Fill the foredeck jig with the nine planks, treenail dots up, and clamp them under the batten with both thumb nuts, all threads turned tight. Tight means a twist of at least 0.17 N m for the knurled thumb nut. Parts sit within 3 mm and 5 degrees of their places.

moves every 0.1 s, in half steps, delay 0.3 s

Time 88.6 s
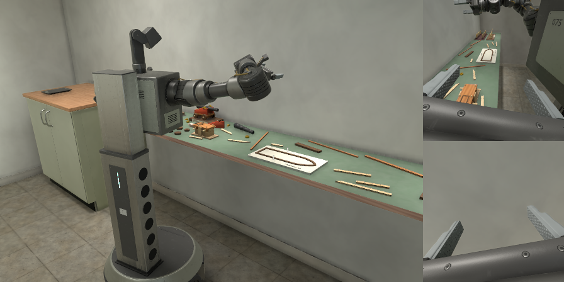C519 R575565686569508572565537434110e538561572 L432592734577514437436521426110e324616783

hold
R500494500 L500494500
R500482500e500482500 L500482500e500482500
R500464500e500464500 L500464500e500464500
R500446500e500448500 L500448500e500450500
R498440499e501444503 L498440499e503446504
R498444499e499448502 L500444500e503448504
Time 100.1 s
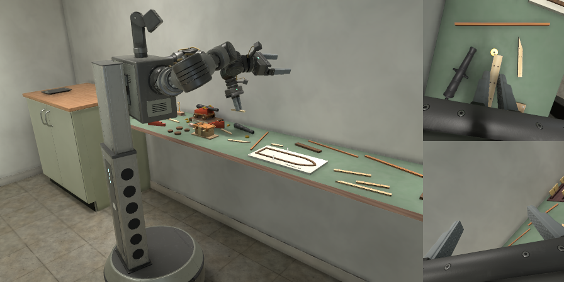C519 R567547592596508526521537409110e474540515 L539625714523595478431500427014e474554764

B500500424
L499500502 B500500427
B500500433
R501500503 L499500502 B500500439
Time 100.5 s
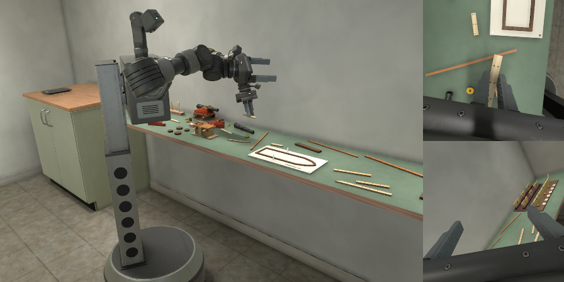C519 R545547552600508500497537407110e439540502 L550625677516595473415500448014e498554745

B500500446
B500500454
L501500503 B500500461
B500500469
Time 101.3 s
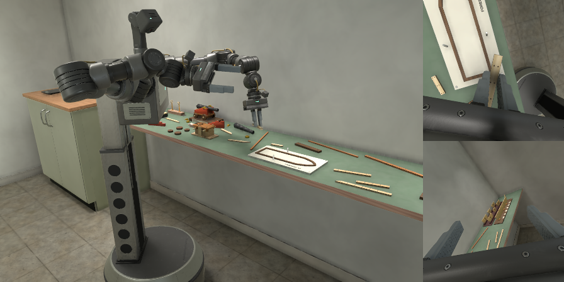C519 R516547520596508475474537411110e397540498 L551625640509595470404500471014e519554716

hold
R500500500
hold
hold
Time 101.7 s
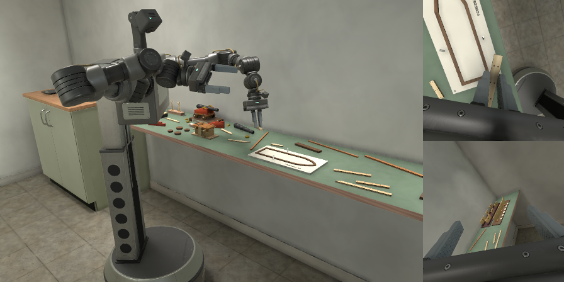C519 R515547520596508474473537411110e398543497 L551625640509595470404500472014e520554715

hold
hold
L518514505500488500500
L537530511498476499500
L561552518498458499500
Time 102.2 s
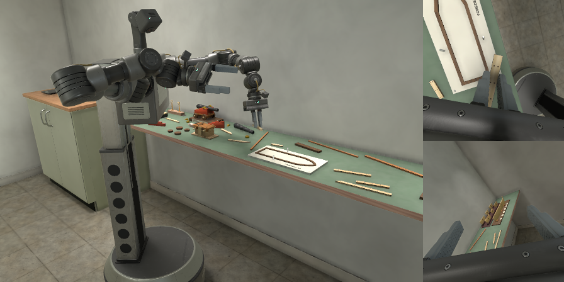C519 R515547520596508474473537411110e398542497 L551625639509595470404500472014e520554716

L576564524498448499500
L580572526498446499500
L573572524499450497500
L552570517499464497500
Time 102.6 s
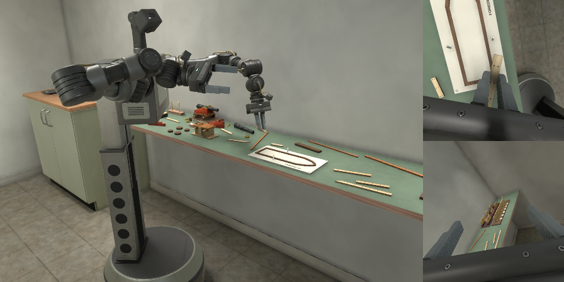C519 R515547520596508474473537411110e398542497 L559632642514595471411500454014e520560714

L533566511499478497500
L516560504499488497500
L506554501
L502534501
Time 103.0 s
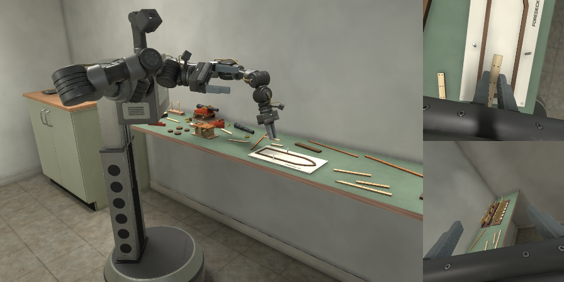C519 R515547520596508474473537411110e398542497 L571646646523594476429500430014e519569710

L502514501
hold
hold
hold
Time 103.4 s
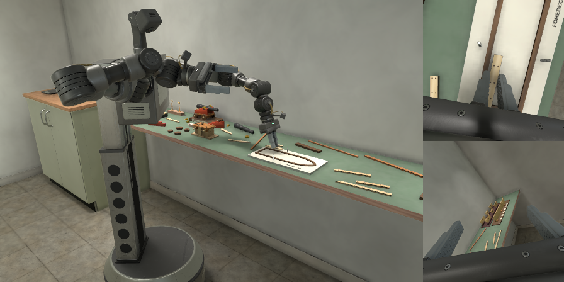C519 R515547520596508474473537411110e398542497 L573655646524594477431500428014e519574708

L497506501
L497512501
L497518501
L502516501
L503512504
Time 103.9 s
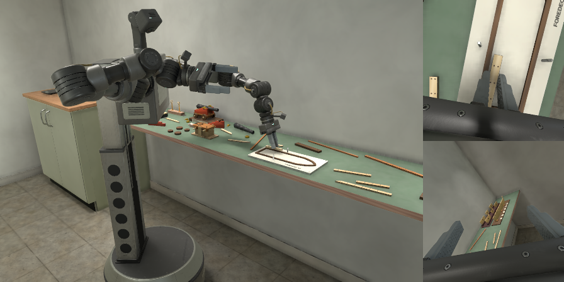C519 R515547520596508474473537411110e398542497 L573656646524594477431500428014e519574708

L503504506
L501502507
L497500505
hold
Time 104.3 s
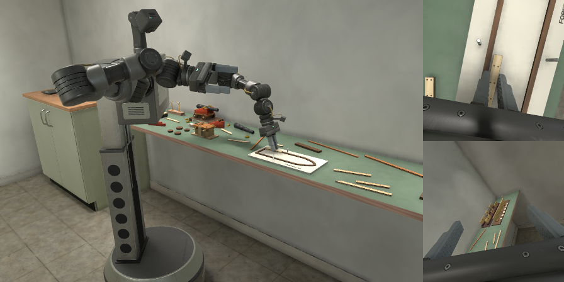C519 R515547520596508474473537411110e398542497 L573659647524594477431500427014e518576708

L499500502
hold
hold
L500500500500500500514
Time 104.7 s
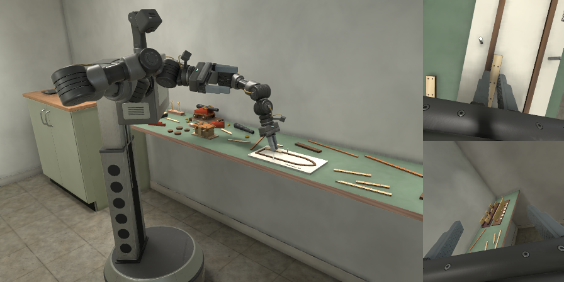C519 R515547520596508474473537411110e398542497 L573659647524594477431500428014e519576709

hold
hold
hold
hold
hold
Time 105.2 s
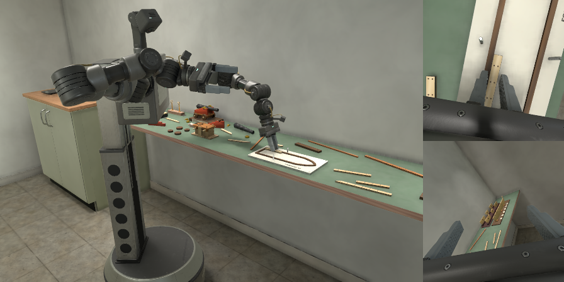C519 R515547520596508474473537411110e398542497 L573659647524594477431500428028e519576709

L500486500
L499464502
L493440512
L481426531498500499500
L463436559
L444466588498502499500
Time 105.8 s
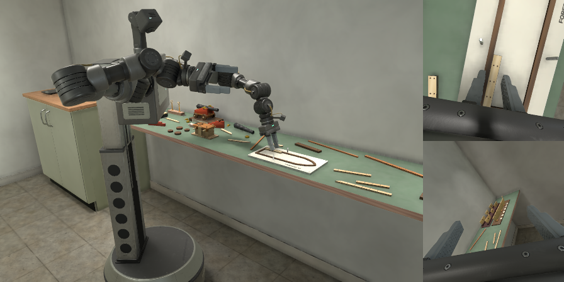C519 R515547520596508474473537411110e398542497 L573655648525594477431500428028e519572711

L432490606498502499500
L427500611496502498500
L427500611
L426502612498500499500
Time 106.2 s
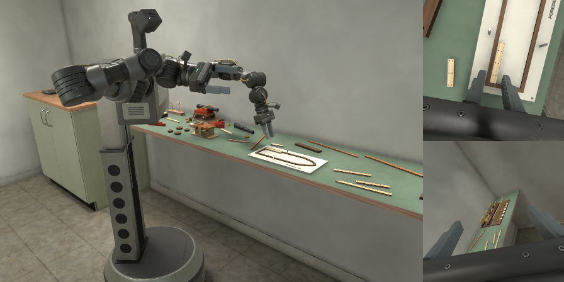C519 R515547520596508474473537411110e398543497 L563644663526594476431500428028e519568733

L426502612498500499500
L425504611498502499500
L426502610498502499500
L426502612498502499500e421498614
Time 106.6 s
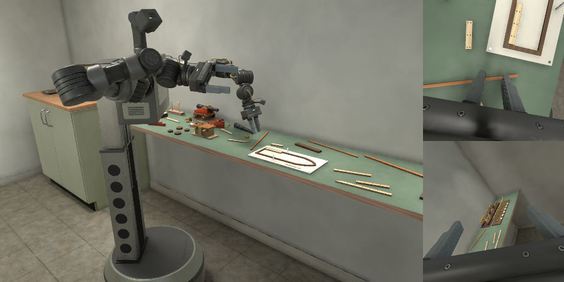C519 R515547520596508474473537411110e398543497 L551644681527593474430500428028e510570759

L426502610496502498500e410494610
L422502608
L421500605
L421500605498500499500
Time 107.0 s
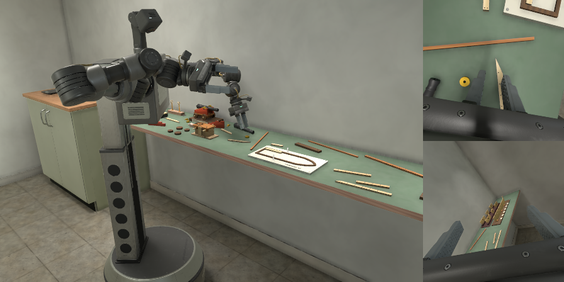C519 R515547520596508474473537411110e398543497 L534644706529592472429501429028e495570781

L421500602496500498500
L416502602496502498500
L414500601
L415500599498502499500
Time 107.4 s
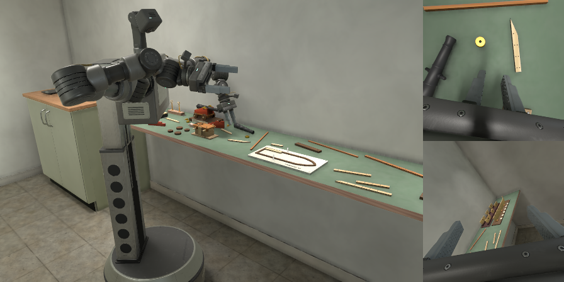C519 R515547520596508474473537411110e398543497 L521644723530591471429500429028e472569800

L415500597496500498500
L413500596496500498500
L409500594
L408500593498502499500e350464499
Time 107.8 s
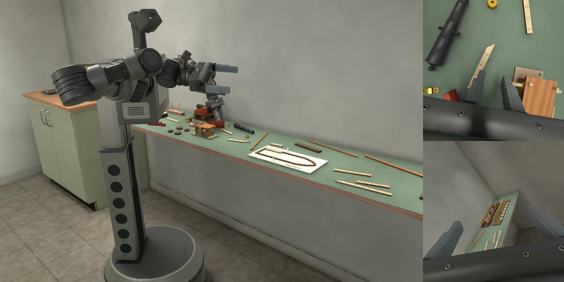C519 R515547520596508474473537411110e398543497 L502644745531590469429500430028e442565811

L407500590496502498500e352466487
L409500591e359466479
L405500589497502496500e372468468
L404500586
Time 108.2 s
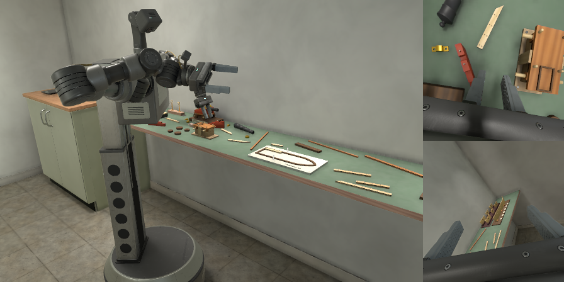C519 R515547520596508474473537411110e398543497 L486644761531589467428500430028e411558812

L402500587498500499500
L402500587498500499500
L404500586496502498500e431474464
L402502586
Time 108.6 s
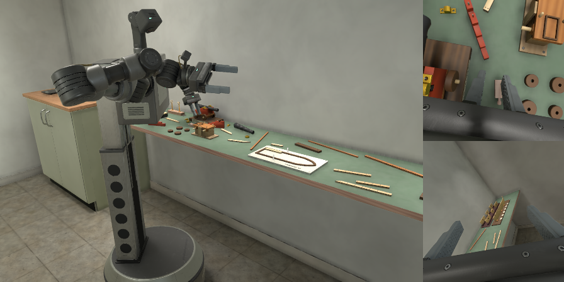C519 R515547520596508474473537411110e398543497 L465644781533588466428500431028e388551805

L402500586496502498500
L402500587
L410506580499500497500
L423518569
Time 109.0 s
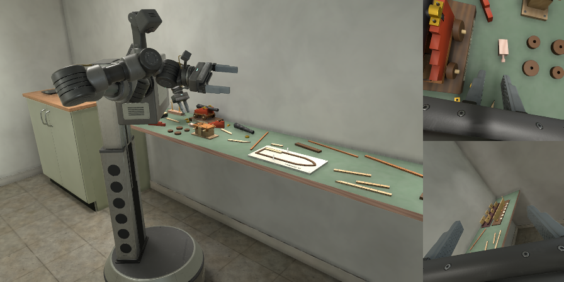C519 R515547520596508474473537411110e398543497 L448644795534587464427500432028e377546798

L443532549498500499500
L468544528e509530512
L490542510e508532511
L498524504
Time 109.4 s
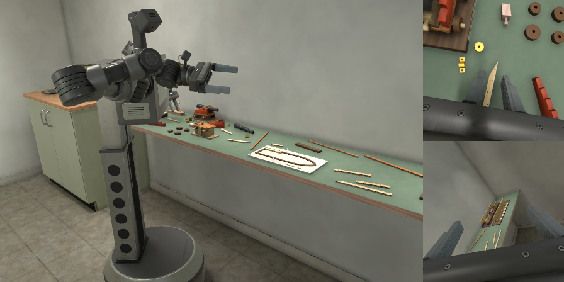C519 R515547520596508474473537411110e398543497 L431646810535586463427500432028e376544797

hold
hold
hold
L499522502
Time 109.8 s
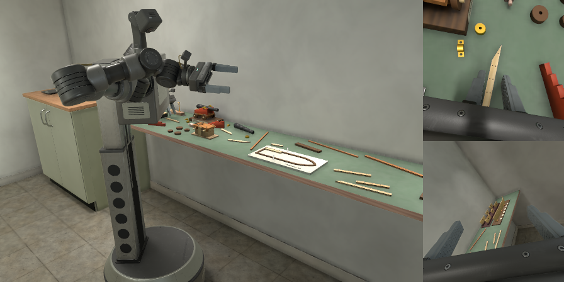C519 R515547520596508474473537411110e398542497 L428653813535585462427500432028e377548799

L497544505502502501500
L498548504
L498536504
L498520499
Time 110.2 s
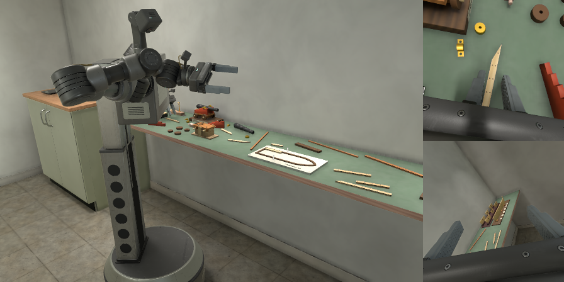C519 R515547520596508474473537411110e398542497 L428655813535586462427500432028e378550800

hold
L498500499500500500500
L500498500
hold
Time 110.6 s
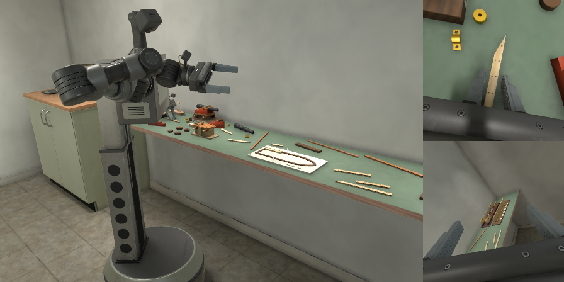C519 R515547520596508474473537411110e398542497 L428661813534586462426500433028e380553801

L500500500500500500483
L500500500
hold
hold
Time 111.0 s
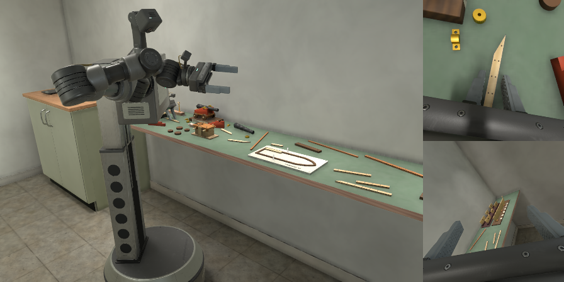C519 R515547520596508474473537411110e398542497 L428661813534586462426500433028e380553801

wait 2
L500486500500500500496
L500462500
L506432494e484458484
L516410484e474448477
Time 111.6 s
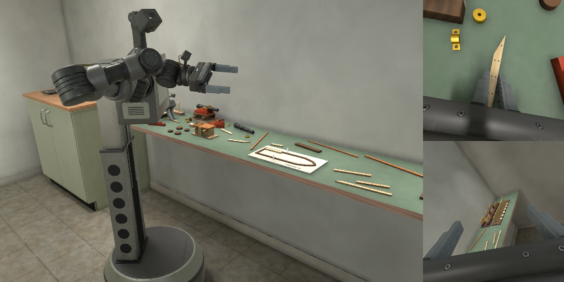C519 R515547520596508474473537411110e398542497 L428660813534586462426500433014e379553801

L537416461500498500500e479456477
L566448434e484480487
L590480412498496499500
L600494407498496499500
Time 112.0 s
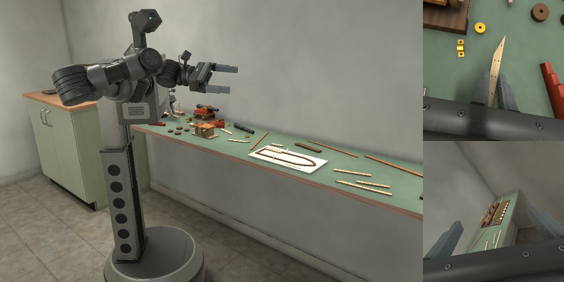C519 R515547520596508474473537411110e398542497 L430648812534586463426500433014e375544797

L598500406498496499500
L598500406500496500500
L599498404500496500500e546536532
L598498406500496500500
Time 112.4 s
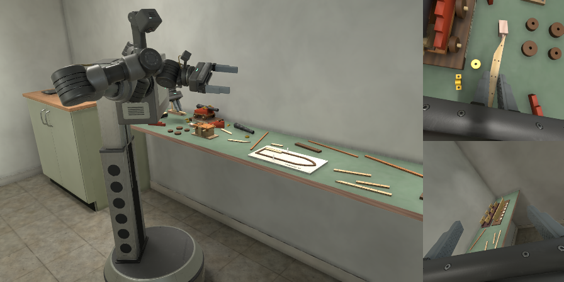C519 R515547520596508474473537411110e398542497 L449643793535586463428500431014e377546798

L598498406498496499500
L596500405498496499500
L598498406501496498500
L598498406501496498500
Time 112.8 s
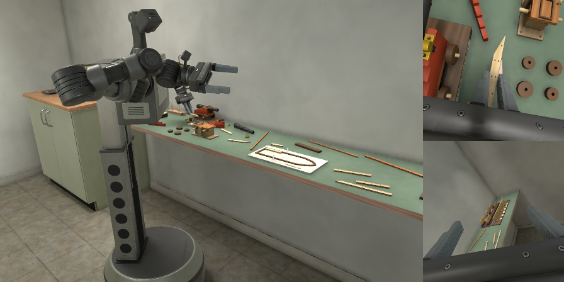C519 R515547520596508474473537411110e398543497 L466643777536586464430500429014e389553805

L598498406500494500500
L598498406
L596498405500496500500
L598500406500496500500
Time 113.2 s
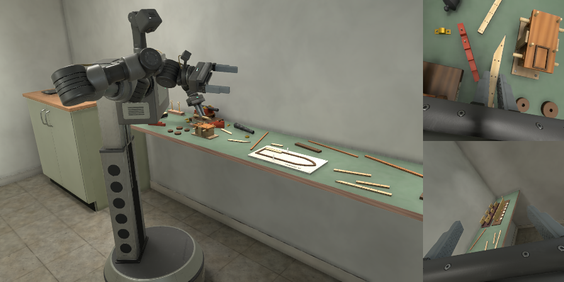C519 R515547520596508474473537411110e398542497 L485643758537586465432500427014e414559812

L598500406500494500500
L598498406e665524454
L596498405501496498500e659510444
L596498405501496498500e650506432
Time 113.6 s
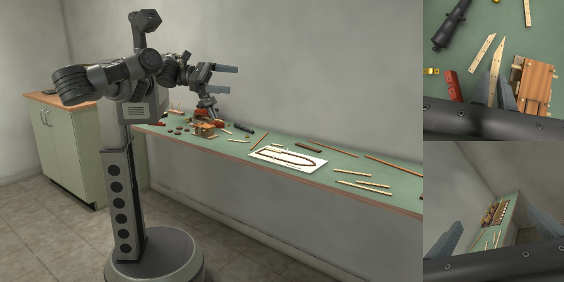C519 R515547520596508474473537411110e398542497 L507643738538586466435500424014e447566810

L596498405500496500500e638506423
L598498406500496500500
L598498406500494500500
L596498405
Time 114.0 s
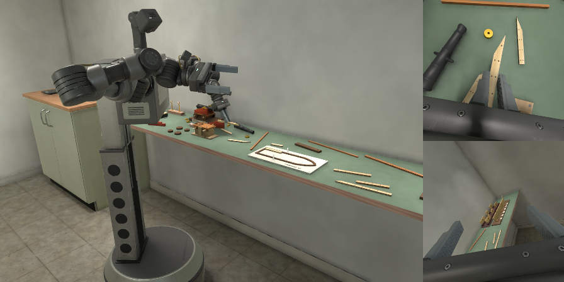C519 R515547520596508474473537411110e398542497 L524643721539586468436500423014e476568797

L595498406501496498500
L598498406499496497500
L597498407499494497500e573496396
L597498407e565496394
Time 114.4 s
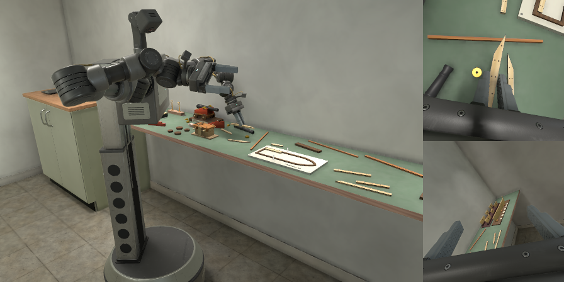C519 R515547520596508474473537411110e398543497 L545643700540586469439500421014e497569779

L585498417500496500500
L569500433
L544498458
L520498484
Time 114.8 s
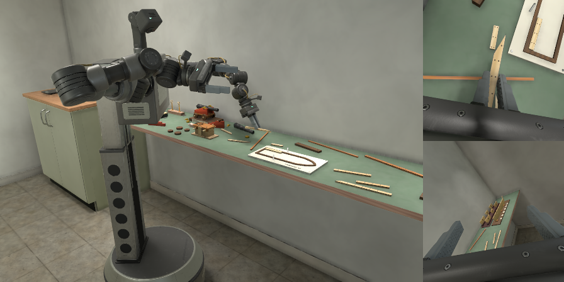C519 R515547520596508474473537411110e398543497 L562642684541586470441500419014e511569758

hold
L501500503
hold
hold
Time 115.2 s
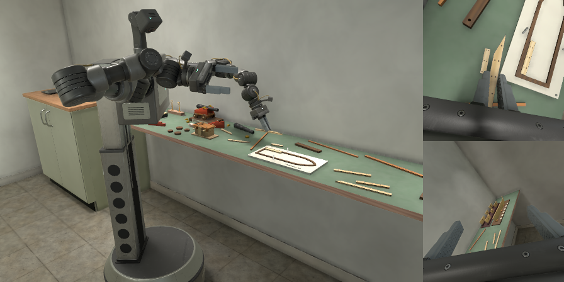C519 R515547520596508474473537411110e398543497 L570642677541586470442500419014e514569751

B500500499
B500500490
B500500473
R496500498e489480508 L499500497 B500500454
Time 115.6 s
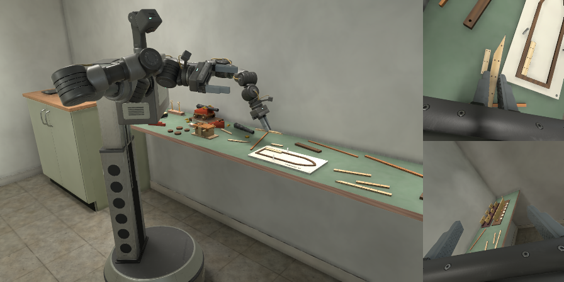C519 R515547520596508474473537411110e398543497 L570642677541586470442500419014e514569751

B500500441
L497498494 B500500435
R496498498 B500500437
B500500445
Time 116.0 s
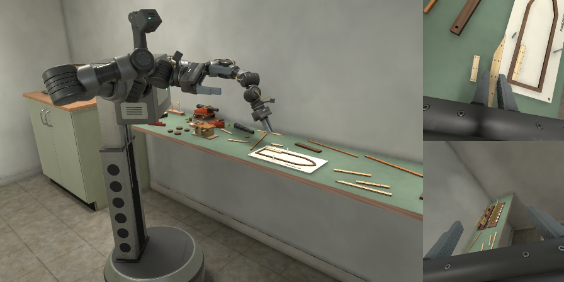C519 R499547508592509463462537415110e379540500 L571643658538586465433499426014e524569738

R501498503 B500500460
B500500477
R504500505 L503500504
R505500503e511520488 L502500505
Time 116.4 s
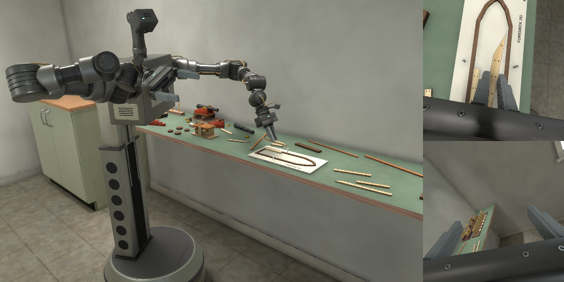C519 R476547495586508450451537421110e354540507 L570642633532586460423500437014e536569718

Re510518490
hold
hold
hold
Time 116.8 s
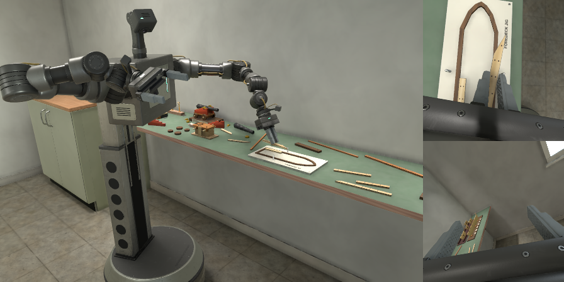C519 R473547494585508448449537422110e354543506 L569642629531586459421500439014e537569717

hold
L504500500
L530502496500496500500
L559502492500490500500
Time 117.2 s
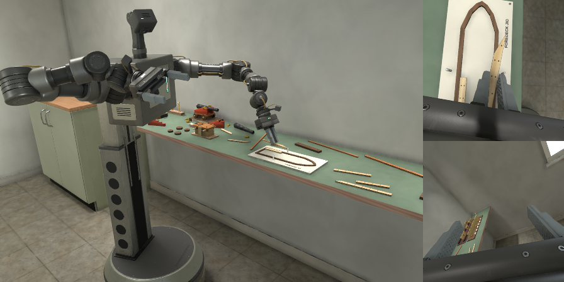C519 R473547494585508448449537423110e354542506 L569642629531586459421500439014e537569717

L593506485500484500500
L607512484501480498500
L592530487501484498500
L565544490499488497500
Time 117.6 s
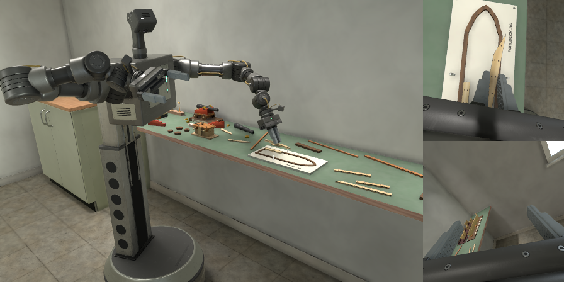C519 R473547494585508448449537422110e354542506 L577643628532586461424499435014e537569712

L534554496
L516552500
L504538502500498500500
hold
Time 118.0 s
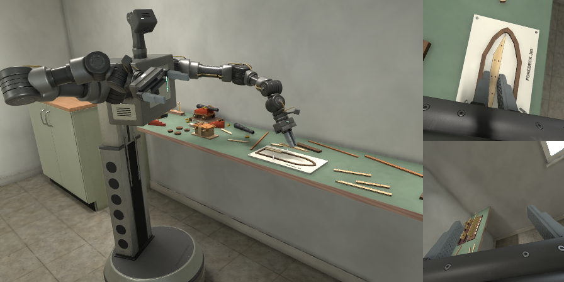C519 R473547494585508448449537423110e354542506 L594650626537586464430500428014e536574701

hold
hold
hold
L500504500
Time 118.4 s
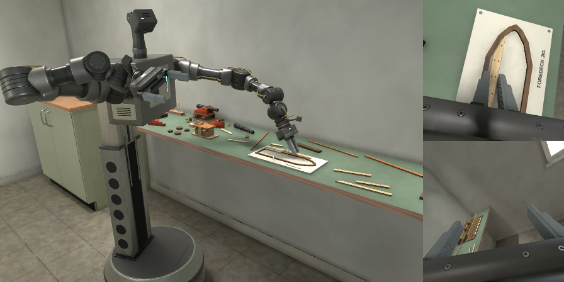C519 R473547494585508448449537422110e354542506 L594655626537586464431500428014e536577700

L498510499
L498516499
L500516500
L501510503500504500500
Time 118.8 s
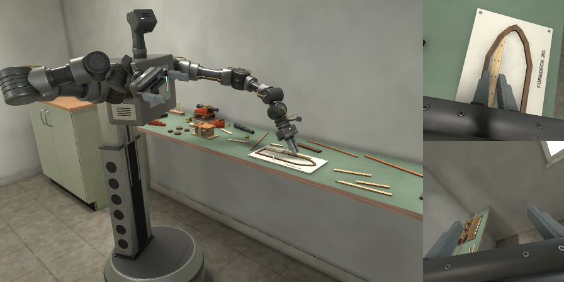C519 R473547494585508448449537422110e354542506 L594656626537586464431500428014e536577700

L501504507500506500500
L500500509
L500500509500498500500
hold
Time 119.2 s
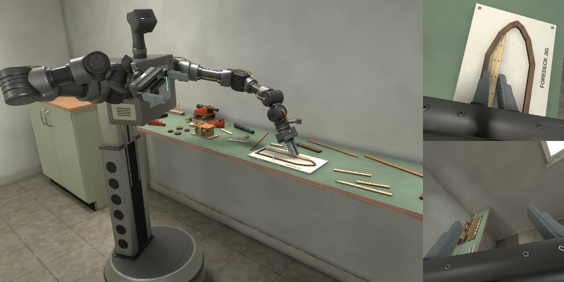C519 R473547494585508448449537422110e354542506 L594658626536586464430500429014e535579700

L501502503500496500500
hold
hold
hold
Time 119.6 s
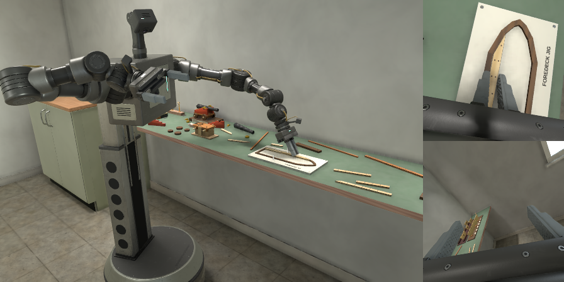C519 R473547494585508448449537422110e354542506 L594658627537586464431500428014e536579701

L500500500500500500514
hold
hold
hold
R502502501502500501460 L500494500
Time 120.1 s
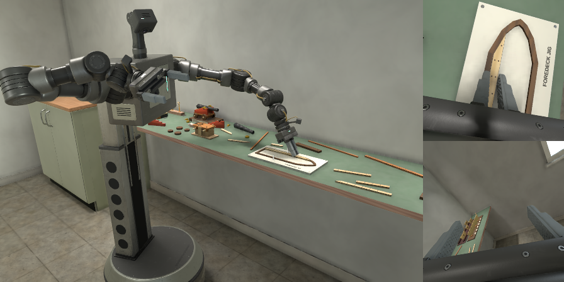C519 R473547494585508448449537422110e354542506 L594658627537586464431500428027e535579701

R514520503507500499460 L500476500
R530542508516498500460 L497452501
R551572512527496501500 L481428501500504500500
R565592515534494505460 L457420499499510497500
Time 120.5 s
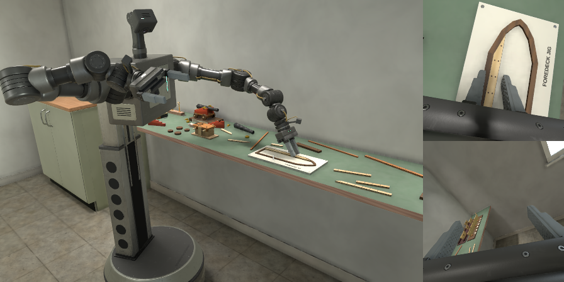C519 R474549494585510448449539424102e355543505 L594656627537586464431500428028e536578701

R572606519539492508460 L420436499497520496500
R574610523540492511460 L391460499496528498500
R573614529541492516465 L372476500495532497500
R571612537539492520500 L369480501495532497500e497490555
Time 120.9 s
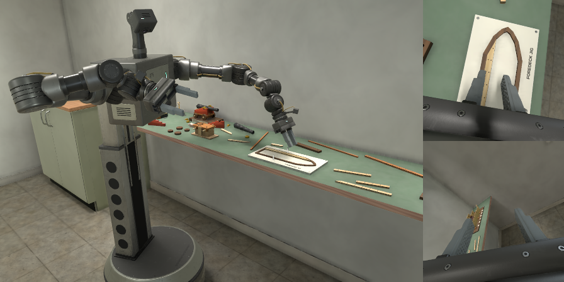C519 R485564497586522454450552431063e369551498 L586643627536585461427501432028e537570709

R565612543536492522500 L368480500495530497500
R561612552532492525500 L368478500494532499500
R556608560530492528500 L366480499494532499500
R553606570529492530500e606546506 L366480499494532499500
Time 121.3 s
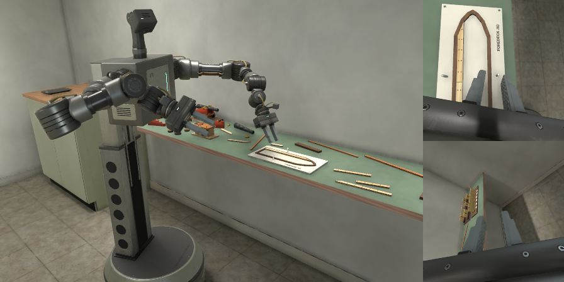C519 R501589505584545470446563445028e390570492 L558638627529582451413501451028e537568721

R543608572523492533500e598518509 L370480499496532500500
R531608568518494537500e594498508 L375480499496530500500
R513592555509496537500e586486509 L395484499496524500500
R498570540502498533500e574478511 L423488499497518501500
